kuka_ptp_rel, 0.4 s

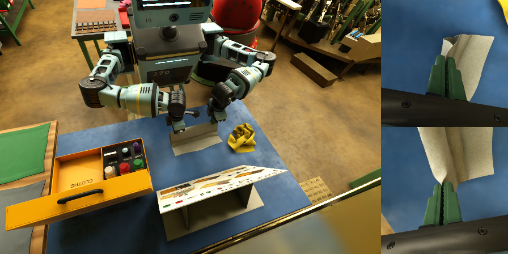R joints 128 23 -96 97 -77 88 -17, 484 -69 90, -8 0 -100, 100 0 -8, 2. L joints 127 32 -94 102 102 -91 -20, 479 127 90, -10 1 -100, 100 1 -10, 2. Torso joints 381. Base. Camera 991 -206 812, -56 23 -80, 31 95 6

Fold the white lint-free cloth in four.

R: PTP_REL {A1 -1.50, A2 2.19, A3 -2.76, A4 10.97, A5 -8.35, A6 -5.54, A7 8.72}
R: GRIP(1.2)
L: PTP_REL {A1 -1.76, A2 2.94, A3 -2.82, A4 10.95, A5 -8.45, A6 5.70, A7 8.05}
L: GRIP(0.0)
